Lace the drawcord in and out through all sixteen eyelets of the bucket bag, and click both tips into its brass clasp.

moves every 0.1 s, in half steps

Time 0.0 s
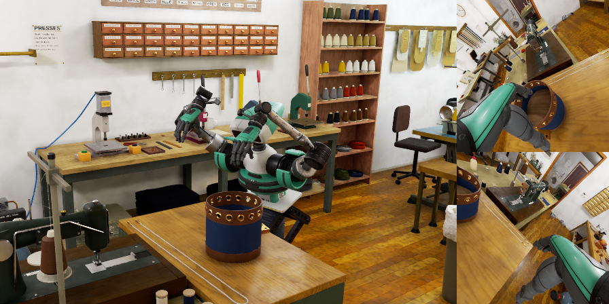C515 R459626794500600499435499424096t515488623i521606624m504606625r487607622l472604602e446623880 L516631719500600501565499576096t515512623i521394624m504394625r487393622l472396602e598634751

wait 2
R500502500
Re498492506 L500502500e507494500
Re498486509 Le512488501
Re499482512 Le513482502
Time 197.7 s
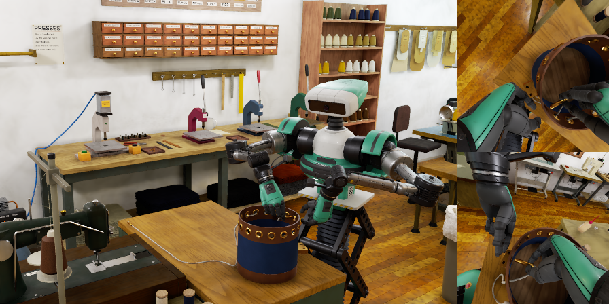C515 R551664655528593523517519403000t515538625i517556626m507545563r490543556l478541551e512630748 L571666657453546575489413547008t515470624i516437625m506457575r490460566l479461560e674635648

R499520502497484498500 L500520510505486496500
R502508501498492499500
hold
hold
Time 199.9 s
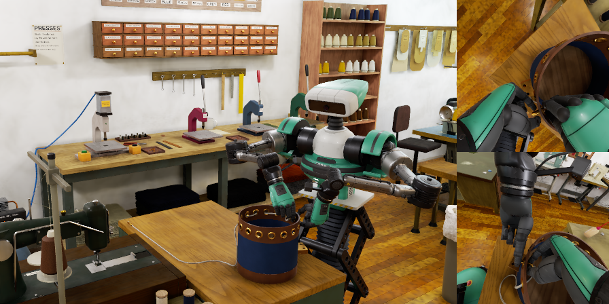C515 R559667658524594523523518404000t516538624i517556626m507545563r490543556l478541551e512630748 L568669659449546573485412545003t515467625i516440626m506457575r490460566l479461560e672637648

Lt500495500i500506500
Lt500495500i501505500
Lt500498500i500502500
Lt501495498i501506498m500500499l500500499
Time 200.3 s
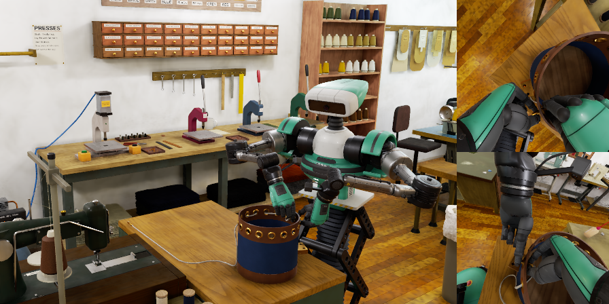C515 R559667658524594523523518404000t516538624i517556626m507545563r490543556l478541551e512630748 L568669659449546573485412545000t515464625i516443626m506457575r490460566l479461560e672637648

Lt501491496i502510496m501500497r500500497l500500498
Lt501487495i502513494l501500497
Li502512495m500500497r500500497
Li502513495m500500497r500500497l501499497
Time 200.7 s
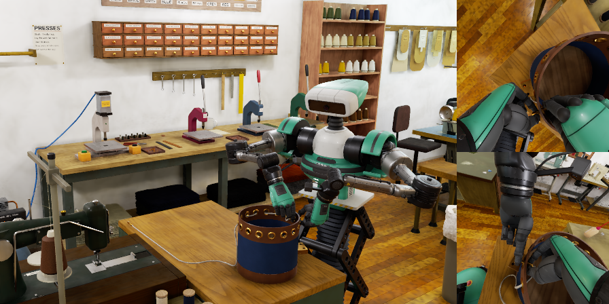C515 R559667658524594523523518404000t516538624i517556626m507545563r490543556l478541551e512630748 L568669659449546573485412545000t515463624i516444625m507456572r490460563l479461557e672637648

Li502512496m500500497r500500497
Lm500500497l500500498
Lm500500497r500500497l500500498
hold
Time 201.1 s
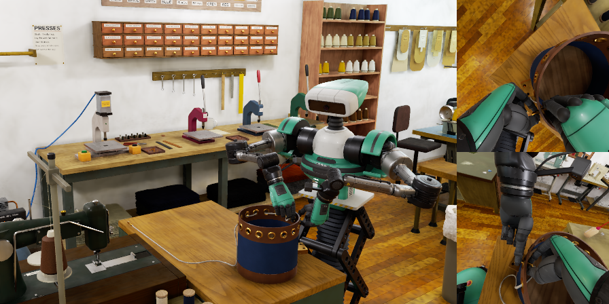C515 R559667658524594523523518404000t516538624i517556626m507545563r490543556l478541551e512630748 L568669659449546573485412544000t515463624i516444625m506456569r490460561l479461555e672637648

Lm500500497r500499497l500499498
hold
Lm500500497l500499498
hold
Lm500499498r500499499l500499499
Rt501510497
Rt500506498i500494498
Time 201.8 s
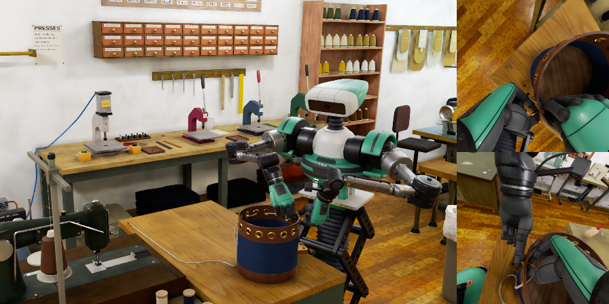C515 R559667658524594523523518404000t516538624i517556626m507545563r490543556l478541551e512630748 L568669659449546573485412544000t515463624i516444626m506455564r490459557l478459551e672637648

Rt500501500i500499500 Lm500500499r499499499
Rt500499500i500501500
Rt500499500i500502500
Rt500498500i500502500
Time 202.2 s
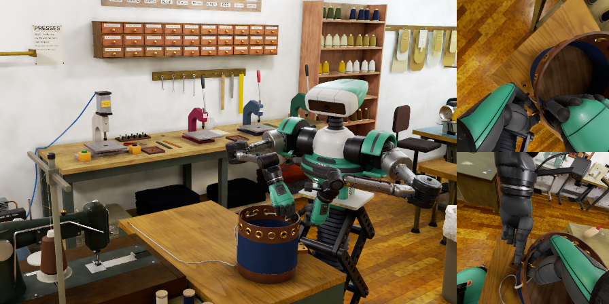C515 R559667658524594523523518404001t516536625i516558626m507545563r490543556l478541551e512630748 L568669659449546573485412545000t515463624i516444626m507455563r490458556l478459551e672637648

Rt501498500i500503500
Rt501497500i500503500
hold
hold
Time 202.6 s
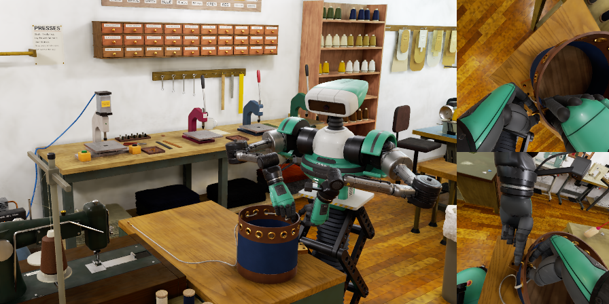C515 R559667658524594523523518404005t516534625i516561626m507545563r490543556l478541551e512630748 L568669659449546573485412545000t514463624i516444625m507455563r490458556l478459551e672637648

Rt500498500
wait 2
R500498500 L504498501t503488496r500499500
R496494499 L515498504
R492490497t501499500 L524500508
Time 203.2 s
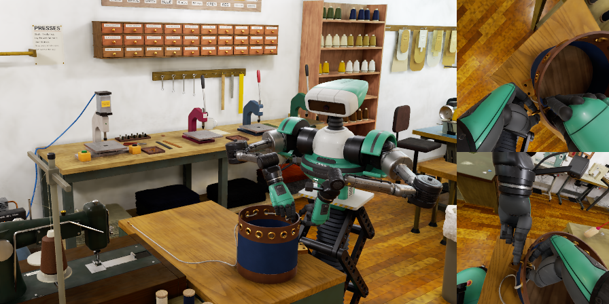C515 R559666658524594524523518404007t516532625i516561626m507545563r490543556l478541551e512630748 L569669659449546573485412545000t515463624i516444625m507455563r490457556l478459551e674637649

R491490496t500499500m500499503r500499502l500499502 L528500509
R492488497t499500500i499500500m500499504r500499504l501497503 L527496508
R492486497m500499508r500497505l501498505 L525494504
R492486497m500499504r500499506l500499503 L522494504
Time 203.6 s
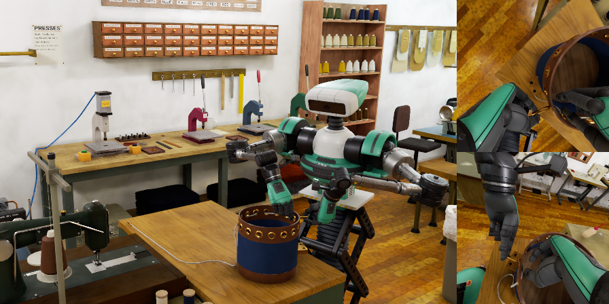C515 R557664657524594523523518404007t515532625i516562626m507544567r490541559l479539554e512629748 L575668661449546573485412545000t515463624i516444625m507455563r490457556l478459551e679636650

R494488495m500500502l500500502 L521496506
R495490496m499500502r500501504l500500502 L518498506
R498494499r500500502
Rr500500502l501500502
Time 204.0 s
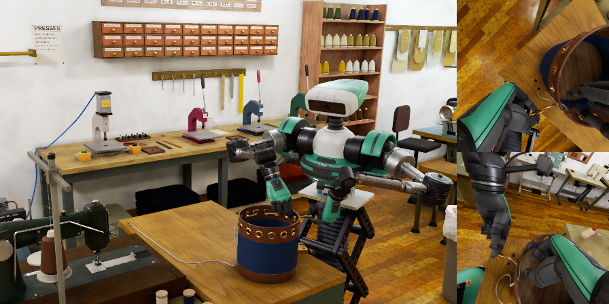C515 R556662656524594523523518404006t515532625i516562626m506544570r490541564l478539557e512628747 L578668662449546573485412545000t515463624i516444625m507455563r490457556l478459551e683635651

Rm500500502l501500502
Rm500500502
Rm500500502r500499501
Rt500499500i500502500m500500502 L508496503
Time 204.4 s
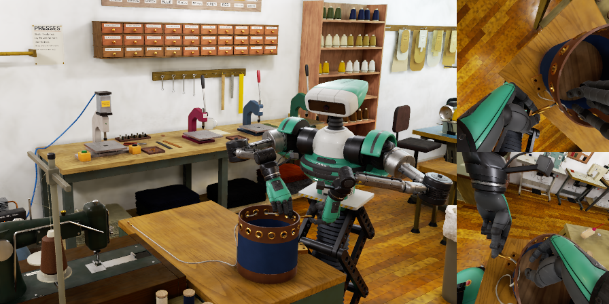C515 R556662656524594523523518404006t515532625i516562626m506544573r490540566l479539559e512628747 L578668662449546573485412545000t515463624i516444625m507455563r490457556l478459551e683635651

L520492510
L534486515
Rt500499500 L545478519
R502494501500502500500 L541476516500502500500
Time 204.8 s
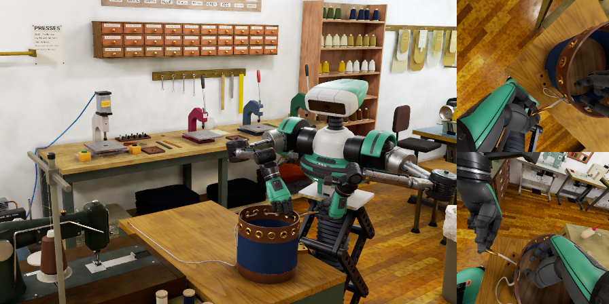C515 R556662656524594523523518404008t515531625i516563626m506544574r490540566l479539559e512628747 L586664665449546573485412545000t515463624i516444625m507455563r490457556l478459551e689632653

R502486501502504501500 L521478509500504500500
R502470501504508501500 L489476494500510500500
R503452500508514499500 L450468477498518499500
R504440498510516497500 L423460466495522496500
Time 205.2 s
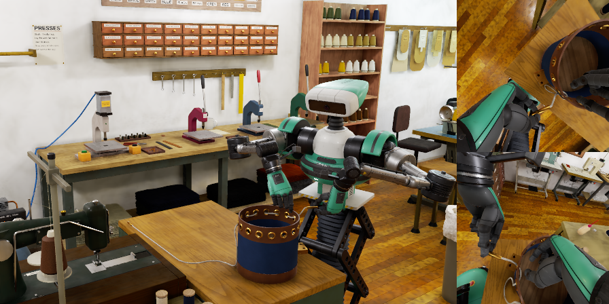C515 R557654657526593525515522404008t515530625i516563626m506544574r490540566l479539559e513625746 L581658663456547577489412547000t515463624i516444625m507455563r490457556l478459551e685632651

R503440500510518497500 L414458468494522495500e381496465
R503454502507516498500 L428464476492518494500
R507480508504508498500 L455476486492510497500
R511506508503504500500 L481490495
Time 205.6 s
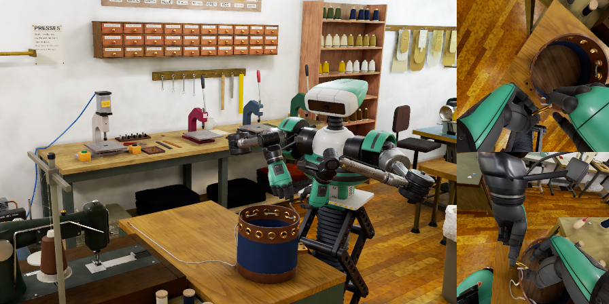C515 R558647657530591527507526404008t515530625i516563626m506544574r490540566l479539559e514620745 L569653658466551579491415552000t516463624i516444625m507455563r490457556l478459551e664631646

R511520508 L496496499500500500500
R508520506500500500500e494504508 L501498498500500500500
R503512502
hold
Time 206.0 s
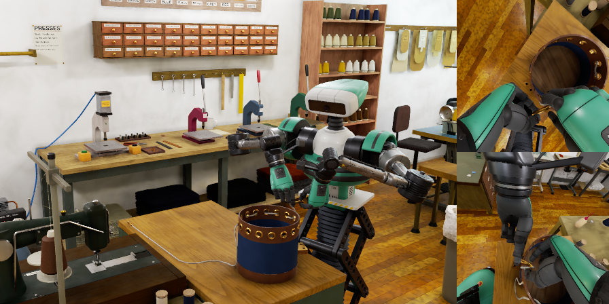C515 R559650658530591527507526404008t515530625i516563626m506544574r490540566l479539559e513621746 L569652658466551579491415552000t516463624i516444625m507455563r490457556l478459551e663631646

Lt500488496i502513495
L500500500
hold
hold
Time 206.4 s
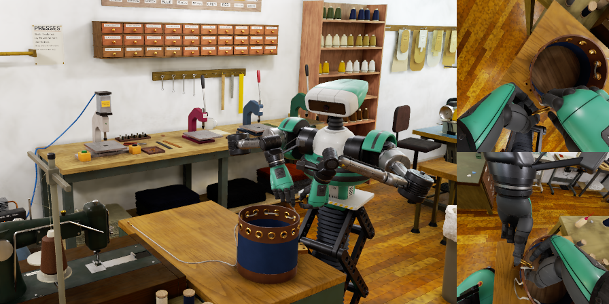C515 R559650658530591527507526404008t515530625i516563626m506544574r490540566l479539559e513621746 L569652658466551579491415552000t515463624i516444625m507455563r490457556l478459551e663631646

hold
hold
hold
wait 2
R500500503t500502500i500497500
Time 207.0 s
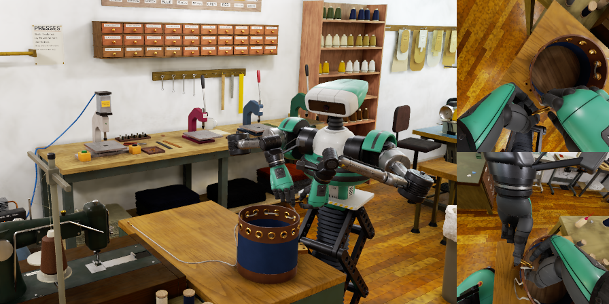C515 R559650658530591527507526404008t515530625i516563626m506544574r490540566l479539559e513621746 L568652658466551579491415552000t515463624i516444625m507455563r490457556l478459551e663631646

R502502504t500506500i500494500
Ri500494500
Rt500505500i501493500
Rt500505500i501493500
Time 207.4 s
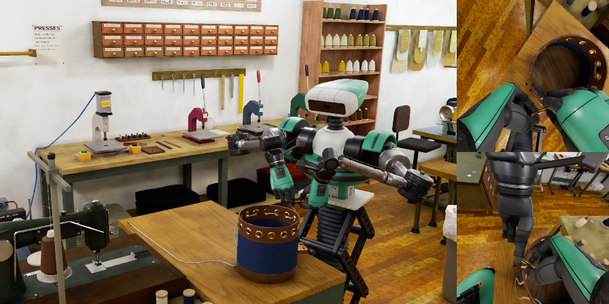C515 R560651659530591527507526404000t515535625i516558626m506544574r490540566l479539559e513621746 L568652658466551579491415552000t515463624i516444625m507455563r490457556l478459551e663631646

Rt500502499i500496499
Rt501507498i501493497m500500499r500500499
Rt501511496i502489495m500500497r500500497l500500498
Rt501513495i502487495l501500497 Lt502488496
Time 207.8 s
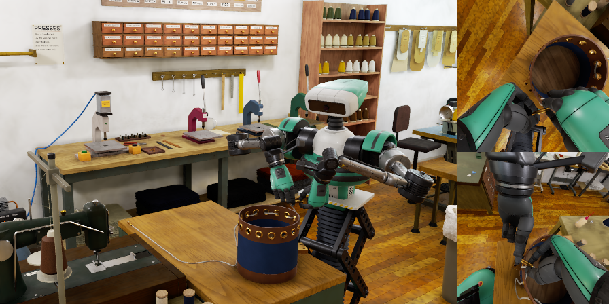C515 R560651659530591527507526404000t515536625i516556626m506544573r490540565l479539559e513621746 L568652658466551579491415552000t514463624i516445625m507455563r490457556l478459551e663631646

Rm500500497r500500497
Rt501513496m500500497r500500497l501501497
Rt501512496m500500497r500500497
Rm500500497r500500497l500500498 Lt502491497i502509497
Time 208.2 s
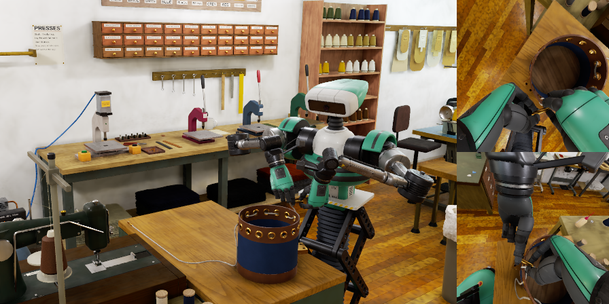C515 R560651659530591527507526404000t515537624i516556626m506544570r490540562l479540555e513621746 L568652658466551579491415552000t515463624i516445625m507455563r490457556l478459551e663631646

Rm500500497r500500497l500500498 Lt501497499i501503499
Lt500501500i500499500
Rm500500497r500501497l500501498 Lt500501500
Lt500502500i499498500
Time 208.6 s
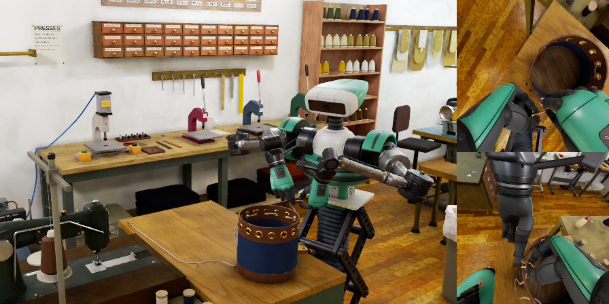C515 R560651659530591527507526404000t515537624i516556626m506544566r490540558l479540553e513621746 L569652658466551579491415552002t515465624i516443626m507455563r490457556l478459551e663631646

Lt500502500i499498500
Rm500501498r500501499l500501499 Lt500505500i499494500m500500502r500501501l500501501
Lr500502504l500501504
Lt500503500m500501507l500501503
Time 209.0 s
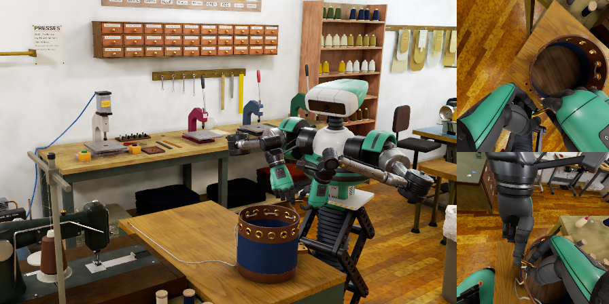C515 R560651659530591527507526404000t515537624i516556626m506545564r490541557l478541551e513621746 L568652658466551579491415552009t515470624i515438626m507455564r490459559l478460553e663631646

Rm500500499r499501499 Lm500501504r500503504l501501506
Lm500501507r500501505
Lm500500505l501501504
L501498498m500500505r500499503
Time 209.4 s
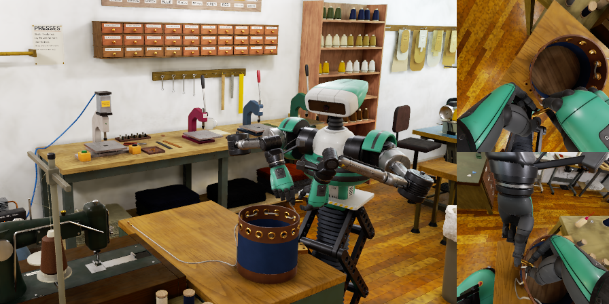C515 R560651659530591527507526404000t515537624i516556626m506545563r490542556l478541551e513621746 L568652658466551579491415552009t515470624i515437626m507457572r490460564l479461559e663631646

L506492489r500500502l500500501
R500498500 L509484479t500499500r500500502
R500492503501500496500 L509482474499502502500
R502480504500500490500 L508484476496506505500
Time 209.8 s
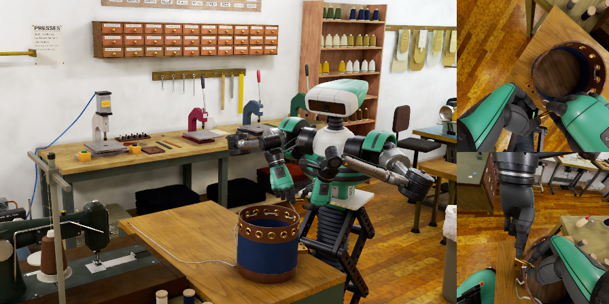C515 R560650659531591527507526404000t515537624i516556626m506545563r490542556l478541551e513622746 L570650654466551579492415552008t515470624i515437626m507457574r490460566l478461559e663630646

R504454511499502474500 L507488475491518508500
R508428516497502460500 L502490474485528514500
R505414519496502449500 L499492474480534517500
R507410520498500443500 L499490474478536519500
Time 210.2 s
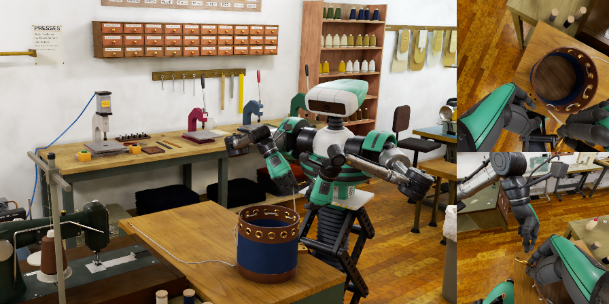C515 R562637662554580525512522403000t515537624i516556626m506545563r490542556l478541551e511624749 L571648648476557579510421560008t515469624i515437626m507457574r490460566l478461559e663629646

R507410520499498442500e492518514 L501490473480538517500
R510412517500498444500 L502488471480538517500
R508412513500498444500 L502488471478538519500
R508414513501496443500 L502490471478538519500
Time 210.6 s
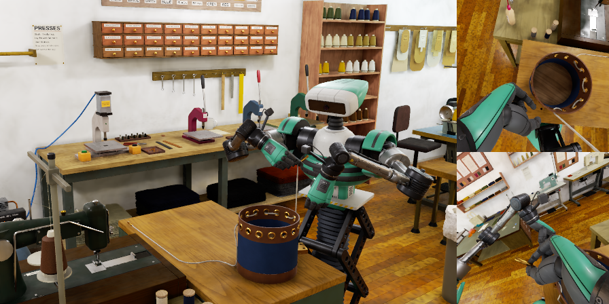C515 R565614666584548526522513403000t515537624i516556626m506545563r490542556l478541551e510628751 L572646641491568573541435565008t515469624i515437626m507457574r490460566l478461559e662628646

R508412513499494442500 L501490473480536517500
R509412512498494443500 L501488473480536517500
R510412510498492443500e511528488 L501488473480536517500
R510412507498492443500 L503490472480538517500e503492500
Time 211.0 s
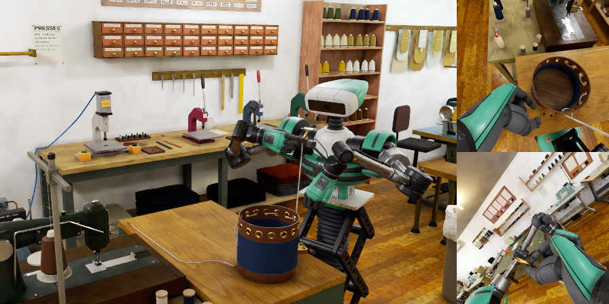C515 R567596668594516529529502404000t515537624i516556626m506545563r490542556l478541551e512635750 L572645636499576565562449560008t515469624i515437626m507457574r490460566l478461559e661628646

R510412507498490443500 L503490472480538517500
R510410507498490446500e534538468 L502488474481534515500
R508402509501494463500t503512496r500501499e528510466 L502494484487522510500
R507394510500498483500 L500496493494510505500
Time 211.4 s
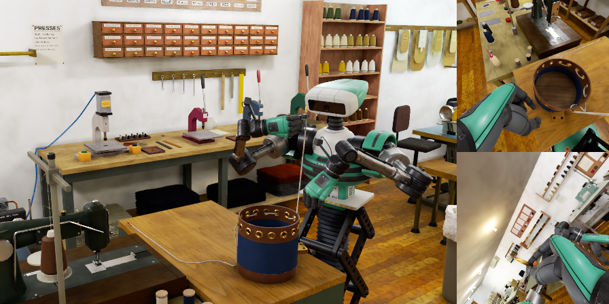C515 R568572670592481535534489406000t515537624i516556626m506545563r490542556l478541551e517639744 L573643630505584554580464548008t515469624i515437626m507457574r490460566l478461559e661627646

R507408510
R506436509
R502468504501500498500
R502490501
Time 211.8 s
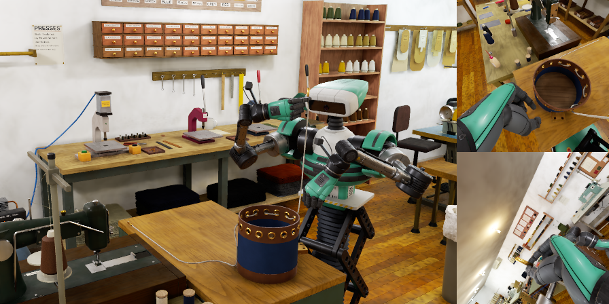C515 R569561672592480535534489406000t515537624i516556626m506545563r490543556l478541551e518632741 L573643630505585553580465548008t515469624i515437626m507457574r490460566l478461559e661627646

hold
hold
L502500501
hold
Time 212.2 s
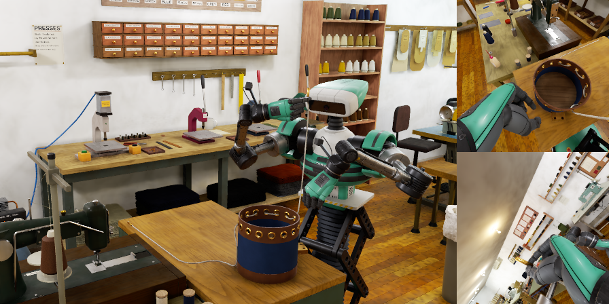C515 R569561672591480535534489406000t515537624i516556626m506545563r490543556l478541551e518632741 L573643630505585553580465548008t515469624i515437626m507457574r490460566l478461559e661627646

hold
hold
hold
hold
